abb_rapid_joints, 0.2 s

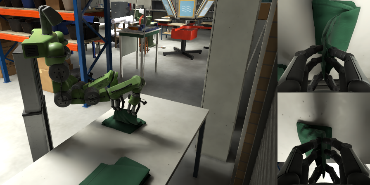R joints 0 0 73 35 129 148 -101, 533 -158 918, -9 16 -98, -73 -69 -4, 0, tips 18 -11 143, 18 5 142, -18 7 144, -18 -8 144. L joints -36 -4 52 75 59 -147 -41, 452 -71 917, 14 -9 -99, 72 69 4, 0, tips 18 10 144, 18 -7 143, -18 -7 143, -18 9 144. Torso joints 702. Base. Camera 159 -1513 1702, 27 87 -41, 96 -29 1
T_ROB_R: MoveAbsJ [-0.1,-0.2,73.1,35.3,129.2,148.4,-100.6], vmax, fine, tool0;
T_ROB_R: g_MoveTo 0.0;
T_ROB_R: Set_thumb [18.0,-10.7,143.5];
T_ROB_R: Set_index [18.4,4.6,142.3];
T_ROB_R: Set_middle [-18.4,7.5,143.6];
T_ROB_R: Set_ring [-18.4,-7.9,143.7];
T_ROB_L: MoveAbsJ [-36.5,-4.0,51.6,74.7,58.8,-147.4,-40.9], vmax, fine, tool0;
T_ROB_L: g_MoveTo 0.4;
T_ROB_L: Set_thumb [18.0,9.8,144.2];
T_ROB_L: Set_index [18.4,-6.6,143.2];
T_ROB_L: Set_middle [-18.4,-7.4,143.4];
T_ROB_L: Set_ring [-18.4,9.2,143.9];
Set_torso [702.3];
Set_base [0.0,0.0,0.0];

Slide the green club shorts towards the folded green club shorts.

T_ROB_R: MoveAbsJ [0.4,-1.8,73.2,37.3,130.4,147.6,-100.4], vmax, fine, tool0;
T_ROB_R: Set_thumb [18.3,11.2,131.5];
T_ROB_R: Set_index [18.4,-24.9,122.7];
T_ROB_R: Set_middle [-18.4,-25.3,122.0];
T_ROB_R: Set_ring [-18.4,25.6,121.3];
T_ROB_L: MoveAbsJ [-37.5,-4.2,50.6,75.8,57.0,-146.5,-41.1], vmax, fine, tool0;
T_ROB_L: g_MoveTo 0.5;
T_ROB_L: Set_thumb [18.0,-14.2,130.1];
T_ROB_L: Set_index [18.4,25.8,122.0];
T_ROB_L: Set_middle [-18.4,24.7,121.5];
T_ROB_L: Set_ring [-18.4,-25.2,121.1];
Set_base [0.2,0.2,0.0];
